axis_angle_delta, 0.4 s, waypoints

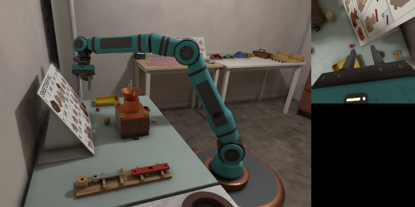R 737 -463 122, 16 39 -91, 93 -37 0, 44. Base. Camera 957 650 506, -47 -79 -39, -87 50 4

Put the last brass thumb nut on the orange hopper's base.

position: 11.4 -10.2 -7.5; rotation: 0.01 0.01 -1.00 7.6
base: 0.0 0.0 0.0
